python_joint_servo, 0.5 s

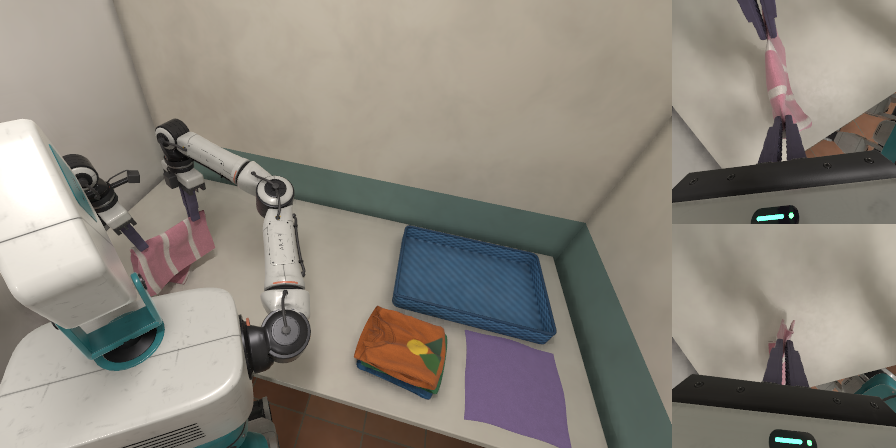R joints 109 12 -89 58 -74 103 109, 544 -74 201, -3 3 -100, -87 -49 1, 6. L joints 120 27 -98 95 -65 84 6, 461 62 200, 10 -15 -98, -87 -49 -1, 7. Torso joints 241. Base. Camera -267 -194 887, 67 -28 -69, -32 -94 7
right.servo_j([1.894, 0.208, -1.551, 1.015, -1.300, 1.801, 1.905])
right.gripper.move(0.006)
left.servo_j([2.086, 0.480, -1.706, 1.650, -1.139, 1.466, 0.098])
left.gripper.move(0.007)
torso.move(0.241)
base.move(0.000, 0.000, 0.000)

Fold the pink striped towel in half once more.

right.servo_j([1.864, 0.063, -1.569, 0.709, -1.353, 1.813, 1.508])
right.gripper.move(0.007)
left.servo_j([2.103, 0.437, -1.742, 1.673, -1.176, 1.407, 0.375])
left.gripper.move(0.005)
